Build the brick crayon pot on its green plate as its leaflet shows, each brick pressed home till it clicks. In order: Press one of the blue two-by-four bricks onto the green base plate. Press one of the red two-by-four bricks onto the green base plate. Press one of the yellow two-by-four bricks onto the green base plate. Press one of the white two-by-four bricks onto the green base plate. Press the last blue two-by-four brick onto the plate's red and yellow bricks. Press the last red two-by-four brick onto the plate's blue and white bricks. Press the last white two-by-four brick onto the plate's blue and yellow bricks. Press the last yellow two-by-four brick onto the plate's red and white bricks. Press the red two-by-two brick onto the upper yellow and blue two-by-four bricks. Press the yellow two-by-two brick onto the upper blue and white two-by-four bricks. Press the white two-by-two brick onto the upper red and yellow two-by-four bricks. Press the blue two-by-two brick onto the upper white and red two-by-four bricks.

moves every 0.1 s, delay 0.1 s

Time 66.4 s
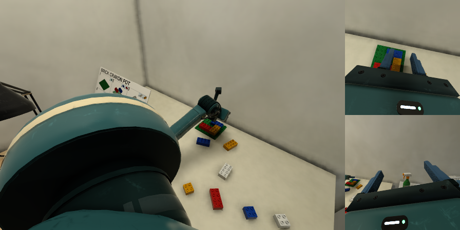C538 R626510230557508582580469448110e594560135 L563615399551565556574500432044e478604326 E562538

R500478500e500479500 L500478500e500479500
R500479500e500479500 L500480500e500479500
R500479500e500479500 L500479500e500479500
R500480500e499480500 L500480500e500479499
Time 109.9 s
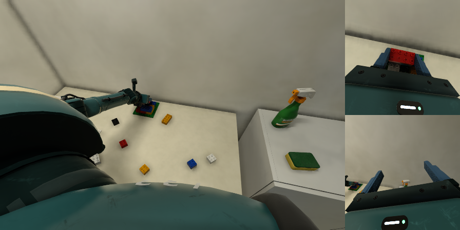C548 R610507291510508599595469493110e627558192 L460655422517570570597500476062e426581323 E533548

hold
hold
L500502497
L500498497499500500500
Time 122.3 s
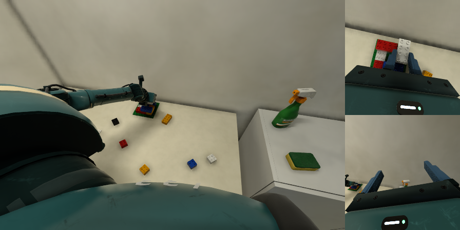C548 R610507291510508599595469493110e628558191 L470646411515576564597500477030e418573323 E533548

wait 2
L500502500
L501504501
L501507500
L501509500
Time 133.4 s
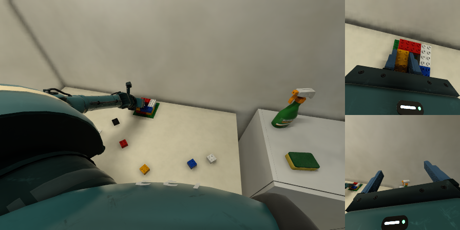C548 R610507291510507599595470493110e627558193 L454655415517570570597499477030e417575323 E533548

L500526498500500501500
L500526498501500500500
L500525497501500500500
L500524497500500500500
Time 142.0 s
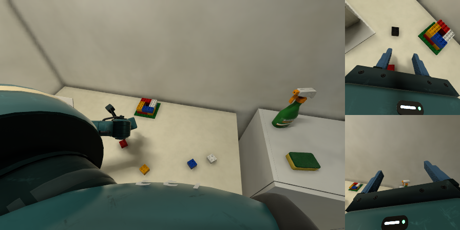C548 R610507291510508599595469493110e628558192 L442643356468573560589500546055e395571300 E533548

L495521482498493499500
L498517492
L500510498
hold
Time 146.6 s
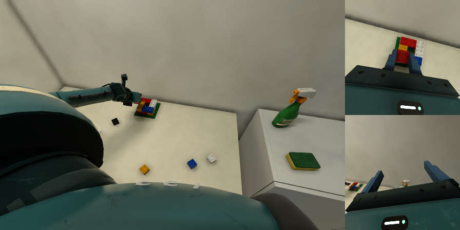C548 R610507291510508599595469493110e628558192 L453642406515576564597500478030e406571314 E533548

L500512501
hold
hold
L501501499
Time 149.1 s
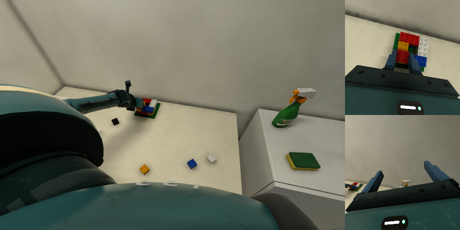C548 R610507291510508599595469493110e628558192 L454650405514576564598501478030e409575314 E533548

L501504500
L500507500499500500500
L500511500498500500500
L500514500497500501500
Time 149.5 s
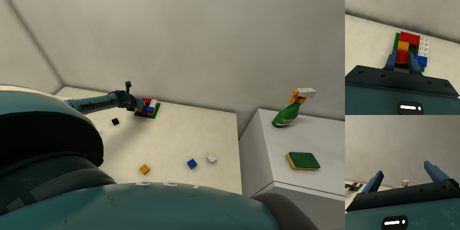C548 R610507291510508599595469493110e627558192 L455651405514576564598500478030e410576315 E533548

L500514500496500501500
hold
L499514498
L499514498500500500500
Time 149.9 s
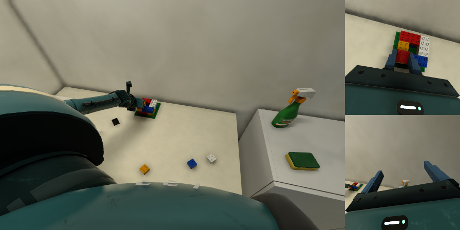C548 R610507291510507599595469493110e627558192 L455652406514577563598500478030e411576316 E533548

L499513498502500500500
L499509498500500500500
L499505499498500500500
L500504499
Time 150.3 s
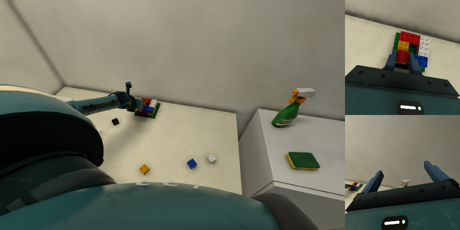C548 R610507291510508599595469493110e627558192 L455651406514575565598501478030e410577314 E533548

hold
hold
L499502499499500500514
L499501499500500500500
L499501499
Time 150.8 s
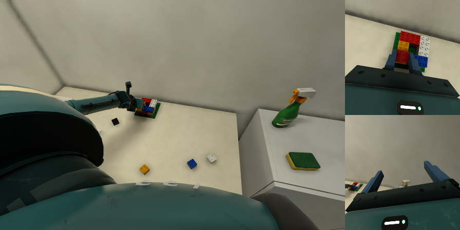C548 R610507291510508599595469493110e627558192 L455652405514576564598501478038e410576314 E533548

hold
hold
hold
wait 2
L500490500500500500510
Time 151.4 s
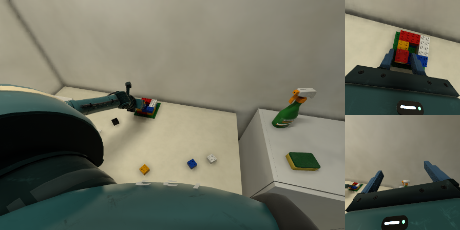C548 R610507291510508599595469493110e628558192 L455652405514575564598501478044e410576314 E533548

L500479499
L501466496501502500500
L502458491502504499500
L505455483503506499500
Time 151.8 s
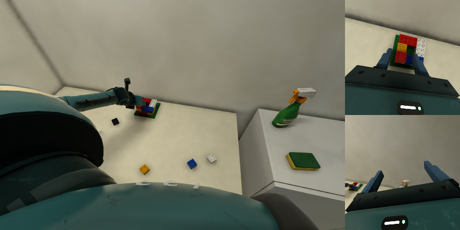C548 R610507291510508599595469493110e628558192 L455641404515575565597501477054e404568314 E533548

L508458473504508499500
L510466463504511498500
L512475456504512498500
L513486450502512499500
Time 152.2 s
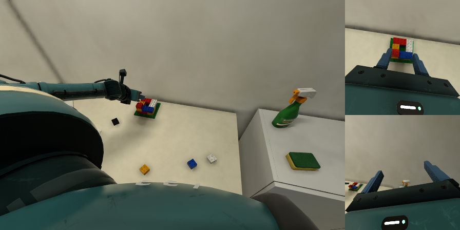C548 R610507291510508599595469493110e628558192 L458625392525570566594500465054e395549310 E533548

L513495446501511499500
L512503446500510499500
L510509446499509500500
L509514447499508501500
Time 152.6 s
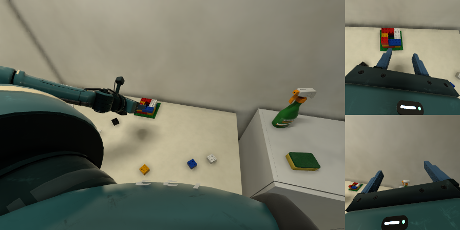C548 R610507291510508599595469493110e628558192 L464624370535569563587500451054e394535310 E533548

L509516448499508501500
L509519448498507501500
L508522450497507501500
L508524450497506502500
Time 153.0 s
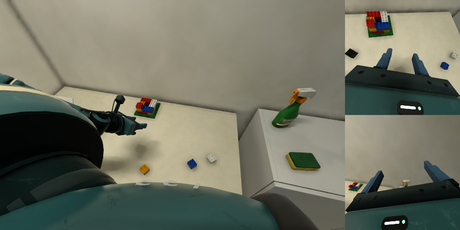C548 R610507291510508599595469493110e628558192 L467629351540570559582500443054e393536310 E533548

L508525451498506502500
L508526451498506502500
L506528455497505502500
L505527462497504502500
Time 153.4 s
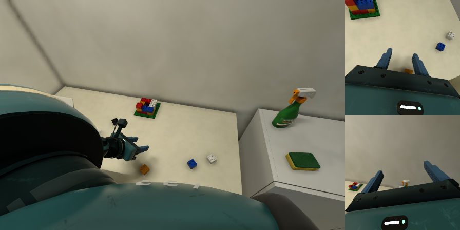C548 R610507291510508599595469493110e628558192 L471641328544573552576500436054e392551306 E533548

L504524471498503501500
L503520482499502501500
L502516490
L500509496
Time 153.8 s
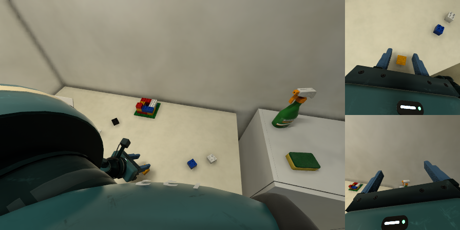C548 R610507291510508599595469493110e628558192 L473650317544575549574500433054e392561302 E533548

hold
hold
hold
hold
L501507500
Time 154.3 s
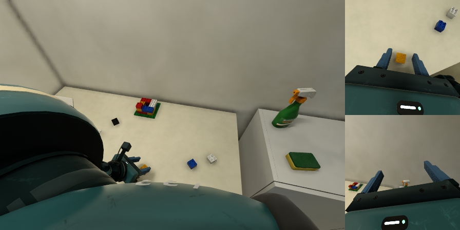C548 R610507291510508599595469493110e628558192 L472651317544575549574500433054e392561302 E533548

L501514499
L501520499
L500522499
L500518500
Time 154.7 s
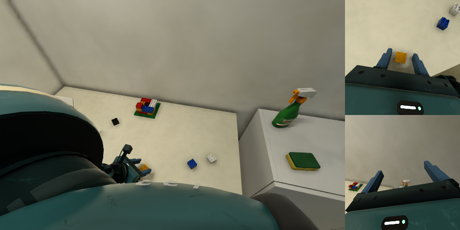C548 R610507291510508599595469493110e628558192 L473657317544575549574500433054e393567300 E533548

L499512500
L499506500
hold
hold
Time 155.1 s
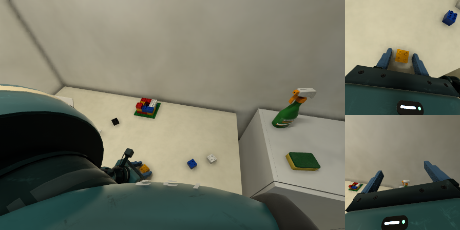C548 R610507291510508599595469493110e628558192 L473662316544575549574500433054e394570298 E533548

L500500500
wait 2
L500500500500500500460
L500500500500500500460
L500500500500500500460
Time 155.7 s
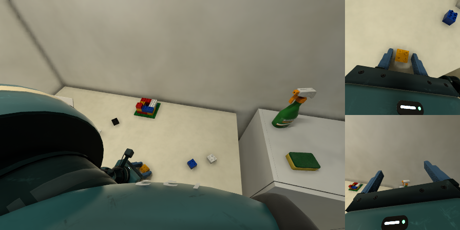C548 R610507291510508599595469493110e628558192 L473662316544575549574500433041e394570298 E533548

L500500500500500500460
hold
hold
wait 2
L500489501
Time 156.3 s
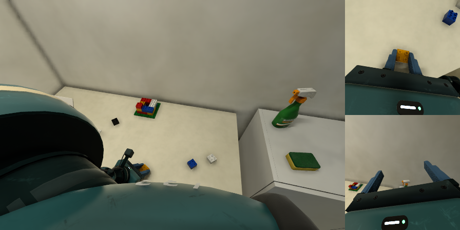C548 R610507291510508599595469493110e628558192 L473662316544575549574500433030e394570298 E533548

L502477502500499500500
L505465508501495499500
L509459517502491498500
L511462532503487498500
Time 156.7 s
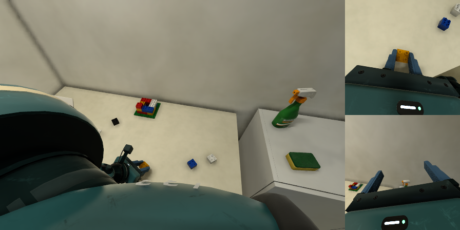C548 R610507291510508599595469493110e628558192 L474651319542575551577500436030e393563302 E533548

L511470546503485498500
L507481555502486499500
L502487559501488499500
L499492559500489500500
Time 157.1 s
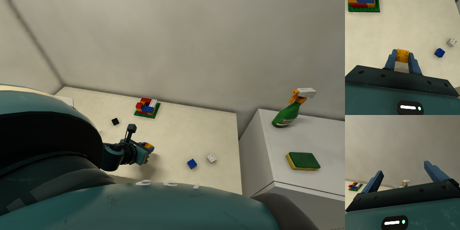C548 R610507291510508599595469493110e628558192 L477640338533572561588500452030e395562306 E533548

L497494559500490500500
L496496558499492500500
L494498559499493500500
L493499559499493500500
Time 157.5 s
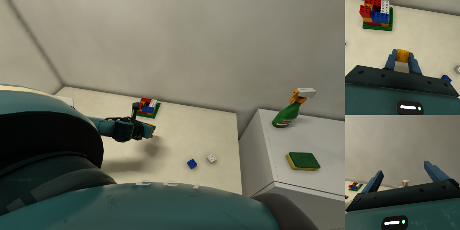C548 R610507291510508599595469493110e628558192 L476638362525573564593500464030e399564310 E533548

L493500558499493500500
L493501557499494500500
L493502555499495501500
L493505548499496501500
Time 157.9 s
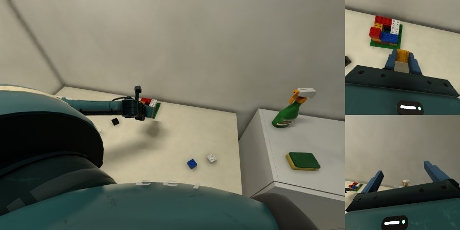C548 R610507291510508599595469493110e628558192 L473639386518574564596500473030e405569315 E533548

L494508538499496501500
L496511525
L498512513500499500500
L499509505
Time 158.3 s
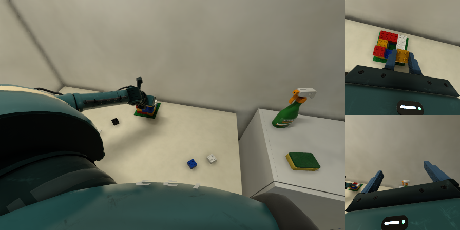C548 R610507291510508599595469493110e628558191 L470642401515575564597500477030e412573318 E533548

hold
L499501500
hold
hold
L500505500
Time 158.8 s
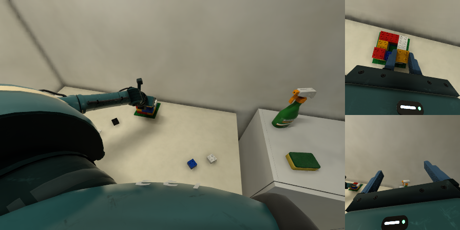C548 R610507291510508599595469493110e628558192 L470644401515575564597500477030e412574318 E533548

L499510500
L499511500501499500500
L498508500
L499507500
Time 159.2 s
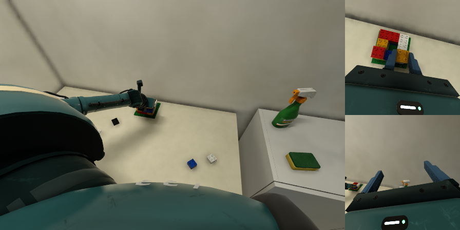C548 R610507291510508599595469493110e628558192 L470647401514575565598500478030e413576317 E533548

L500507500
L501506500
L500504500
L500503500
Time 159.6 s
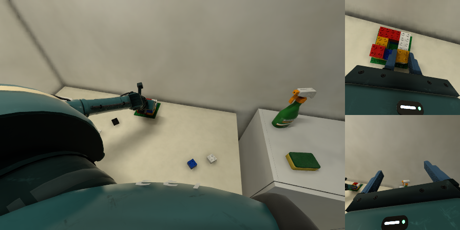C548 R610507291510508599595469493110e628558192 L470650402514575565598500478030e414577317 E533548

L500504500
L499507500499500501500
L499511500498500501500
L499514500496500501500
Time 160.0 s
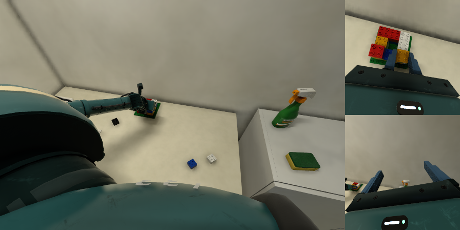C548 R610507291510508599595469493110e627558192 L470651402515575565598500478030e415578318 E533548

L499514499495500501500
L499514499
L499514498497500501500
L499514498500500500500
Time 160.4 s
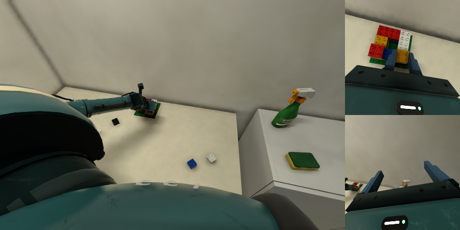C548 R610507291510507599595469493110e627558192 L470651403514576564597500478030e416578319 E533548

L499513498501500500500
L499509498
L499505498
hold
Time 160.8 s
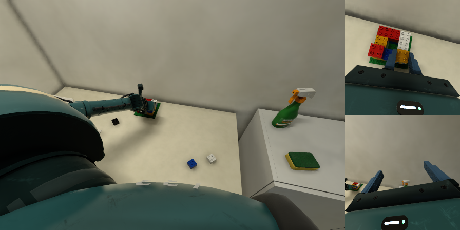C548 R610507291510508599595469493110e627558192 L470651402515574566598500478030e415578318 E533548

hold
hold
L499503499499500500514
L499501499
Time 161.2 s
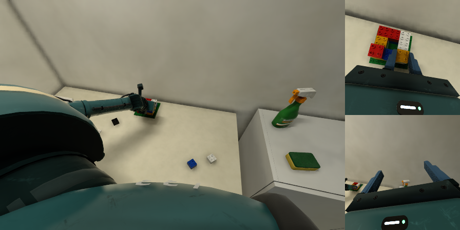C548 R610507291510508599595469493110e627558192 L470651402515574566598500478030e415578317 E533548

L499501499500500500500
hold
L501500500
hold
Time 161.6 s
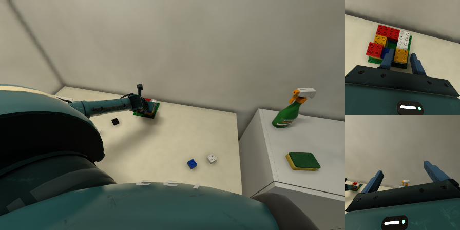C548 R610507291510508599595469493110e628558192 L470651402515574566598500478044e415578317 E533548

hold
hold
L500500500500500500460
L500500500500500500460
L500500500500500500460
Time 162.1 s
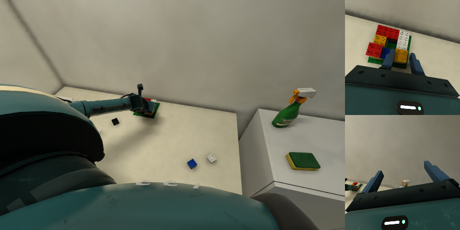C548 R610507291510508599595469493110e628558192 L470651402515574566598500478032e415578317 E533548

hold
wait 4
L497500498500503500500
L493500495500507500500
L489500492500511500500
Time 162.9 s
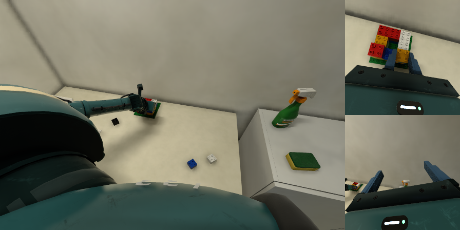C548 R610507291510508599595469493110e627558191 L469651401517574565597500475030e413576317 E533548

L488500490500514500500
L487499490500515500500
L487499491500514500500
L490499493500511500500
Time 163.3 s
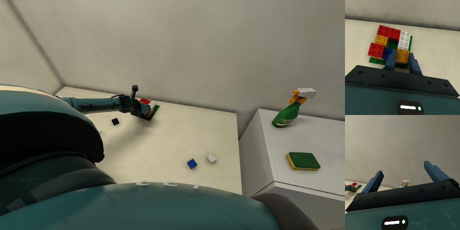C548 R610507291510508599595469493110e628558192 L464651397529574560590500457030e407568316 E533548

L493499495501508500500
L496499497
L497500499500502501500
hold
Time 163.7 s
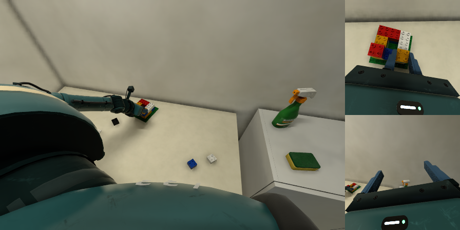C548 R610507291510508599595469493110e628558192 L462651395535574557585500448030e405565317 E533548

hold
hold
L500499500500500500514
hold
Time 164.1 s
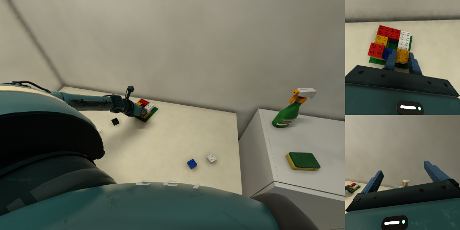C548 R610507291510508599595469493110e628558192 L461651395535574557585500447034e405565317 E533548

L500500500
hold
hold
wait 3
L501490499499500500510
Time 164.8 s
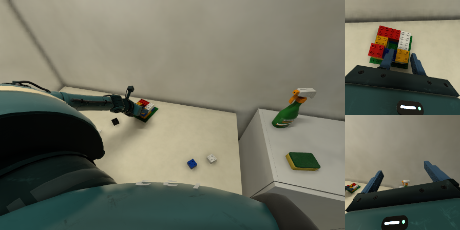C548 R610507291510508599595469493110e628558192 L461651395535574557585500447044e405565317 E533548

L503478498499499500500
L508464495497497500500
L516458490494495499500
L525456485490492498500
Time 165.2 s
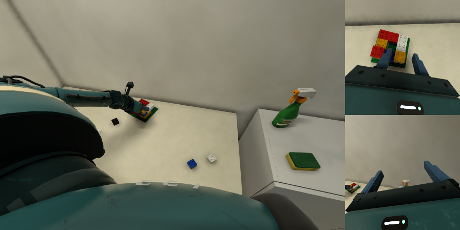C548 R610507291510508599595469493110e628558192 L464641393533576556587499450054e402557317 E533548

L532460479487490498500
L537464475485489497500
L541469472484488497500
L544473471484488496500
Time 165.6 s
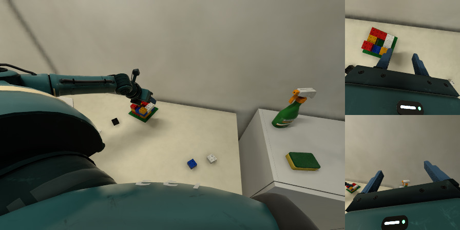C548 R610507291510508599595469493110e628558192 L477625385529584546593488464054e404555319 E533548

L546475470484489496500
L545477469484489497500
L545477467485489498500
L545479467486489498500
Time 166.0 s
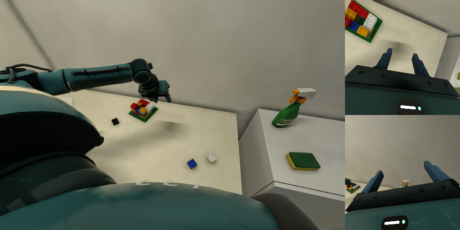C548 R610507291510508599595469493110e628558192 L495614372527591531596477484054e414561326 E533548

L545479466487490499500
L544481465488490501500
L544483463488490503500
L543487462490490506500
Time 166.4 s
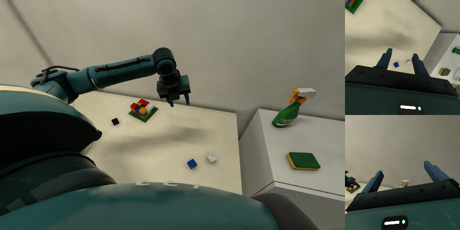C548 R610507291510508599595469493110e628558192 L511607360524595519597475501054e426565331 E533548

L541490462493489508500
L539496461497488510500
L537502462500488512500e561499505
L531509467504488513500e557488504
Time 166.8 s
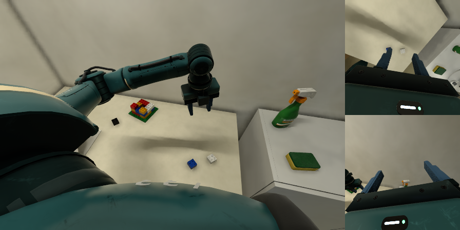C548 R610507291510508599595469493110e628558192 L530603342509599513597488521054e456568337 E533548

L524514474509488513500e551483502
L518520481512490512500e545484499
L515523487514492510500e542485496
L512524492516493509500e540485493
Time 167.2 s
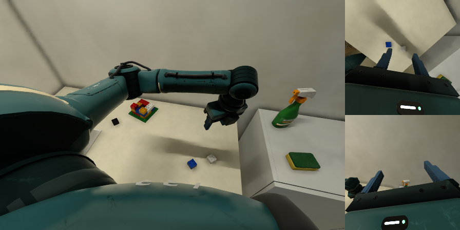C548 R610507291510508599595469493110e628558192 L540609332488596525593502536054e476561337 E533548

L510524494517493508500e540486490
L509524496517494508500e540487487
L508523498517494507500e538491484
L506520499515495505500e534494483
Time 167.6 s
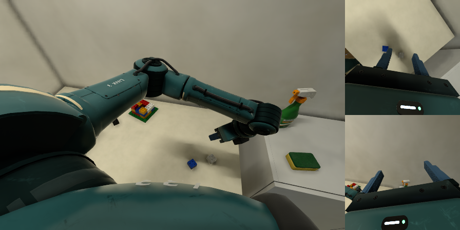C548 R610507291510508599595469493110e628558192 L544619330474585546589503545054e493557332 E533548

L504517500512497504500e528496484
L503512500509498503500
L502507500506498502500
L501504500503499501500
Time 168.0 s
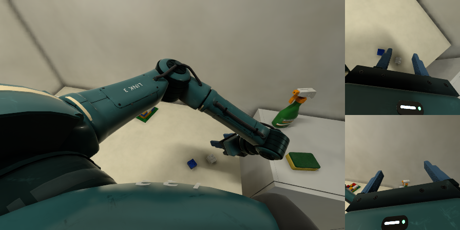C548 R610507291510508599595469493110e627558191 L546626330467574558587500550054e501557326 E533548

L500502500
hold
hold
hold
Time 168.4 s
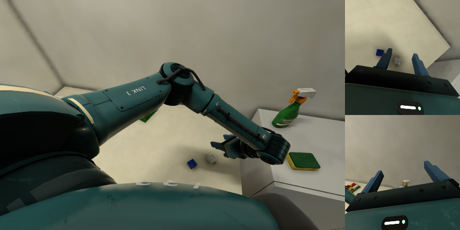C548 R610507291510508599595469493110e628558191 L546627330466573559587500550054e502557326 E533548

R500502500 L500502500
R500507500e500508501 L500508500e501508499
R500515500e500516501 L500516500e501516499
R500523500e500522499 L500523500e501522499
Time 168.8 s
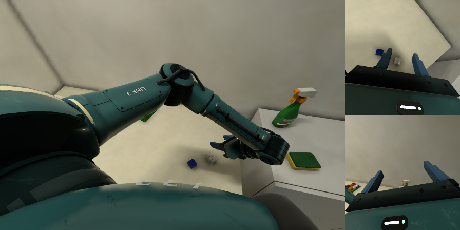C548 R610508291510508599595469493110e627559191 L546627330466573559587500550054e502557326 E533548

R501527500e499526497 L500527500e501525498
R500525500e499524498 L500525500e501524498
R500520500e500520500 L500520500e501520499
R499519500e500519500 L500518500e501519500
